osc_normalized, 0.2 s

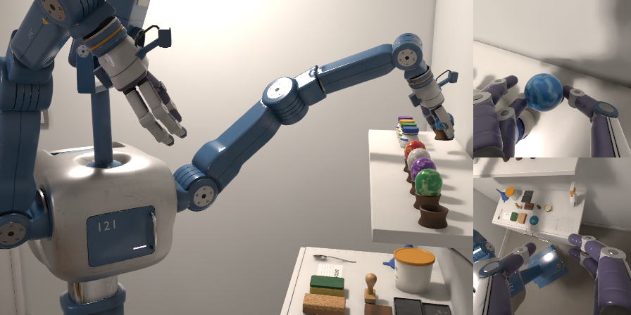R 526 -29 1449, 8 58 -81, 86 -45 -24, 48, tips 0 -33 146, 12 32 147, -12 32 147. L 426 762 1346, 12 54 -83, 88 -45 -16, 47, tips 0 22 145, 12 -59 146, -12 -26 150. Camera 1268 -373 1582, -83 51 -22, 53 85 -1

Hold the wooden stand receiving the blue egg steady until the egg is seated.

[0.000, 0.000, 0.000, 0.000, 0.000, 0.000, 0.22, 0.000, 0.000, 0.000, 0.000, 0.000, 0.000, 0.000, 0.000, 0.000, -0.102, 0.111, -0.067, -0.005, -0.008, 0.134, 0.49, 0.000, 0.000, 0.000, 0.000, 0.000, 0.000, 0.000, 0.000, 0.000]
